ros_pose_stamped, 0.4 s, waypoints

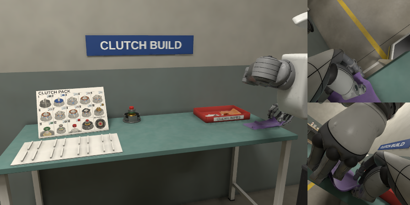R 537 -220 32, -1 65 -76, 0 76 65, 16, tips 16 35 135, 26 67 135, 7 67 135, -11 43 71. L 448 -224 33, 0 65 -76, 0 76 65, 15, tips 16 -35 135, 26 -67 135, 7 -66 136, -11 -43 71. Base. Camera -834 980 564, 94 -23 -25, -24 -97 0
right_pose: {position: {x: 0.5370, y: -0.2205, z: 0.0318}, orientation: {x: 0.003, y: -0.938, z: -0.345, w: 0.002}}
right_gripper: {position: 0.0158}
right_thumb: {thumb_x: 0.0159, thumb_y: 0.0350, thumb_z: 0.1345}
right_index: {index_x: 0.0258, index_y: 0.0674, index_z: 0.1354}
right_middle: {middle_x: 0.0066, middle_y: 0.0665, middle_z: 0.1355}
right_ring: {ring_x: -0.0107, ring_y: 0.0435, ring_z: 0.0713}
left_pose: {position: {x: 0.4484, y: -0.2242, z: 0.0326}, orientation: {x: -0.001, y: -0.939, z: -0.343, w: 0.002}}
left_gripper: {position: 0.0151}
left_thumb: {thumb_x: 0.0160, thumb_y: -0.0354, thumb_z: 0.1345}
left_index: {index_x: 0.0255, index_y: -0.0672, index_z: 0.1354}
left_middle: {middle_x: 0.0069, middle_y: -0.0663, middle_z: 0.1358}
left_ring: {ring_x: -0.0108, ring_y: -0.0435, ring_z: 0.0714}
base: {forward: 0.0000, left: 0.0000, turn_left: 0.000}

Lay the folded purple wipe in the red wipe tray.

right_pose: {position: {x: 0.5375, y: -0.2204, z: 0.0271}, orientation: {x: 0.003, y: -0.938, z: -0.345, w: 0.002}}
right_gripper: {position: 0.0000}
right_thumb: {thumb_x: 0.0175, thumb_y: 0.0435, thumb_z: 0.1346}
right_index: {index_x: 0.0258, index_y: 0.0589, index_z: 0.1354}
right_middle: {middle_x: 0.0066, middle_y: 0.0582, middle_z: 0.1355}
right_ring: {ring_x: -0.0107, ring_y: 0.0436, ring_z: 0.0710}
left_pose: {position: {x: 0.4496, y: -0.2229, z: 0.0282}, orientation: {x: 0.000, y: -0.939, z: -0.343, w: 0.002}}
left_gripper: {position: 0.0000}
left_thumb: {thumb_x: 0.0176, thumb_y: -0.0438, thumb_z: 0.1345}
left_index: {index_x: 0.0256, index_y: -0.0586, index_z: 0.1355}
left_middle: {middle_x: 0.0069, middle_y: -0.0568, middle_z: 0.1358}
left_ring: {ring_x: -0.0108, ring_y: -0.0435, ring_z: 0.0708}
base: {forward: 0.0000, left: -0.0002, turn_left: 0.000}
